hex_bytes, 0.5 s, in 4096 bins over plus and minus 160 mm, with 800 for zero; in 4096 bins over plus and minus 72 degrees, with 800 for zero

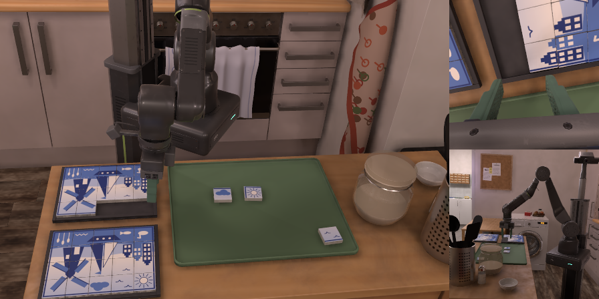R -120 770 863, -5 100 -1, -2 1 100, 54. Base. Camera 825, 3 60 80, 100 -6 0

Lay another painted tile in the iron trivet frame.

36A8B07D98167D721F821800800800
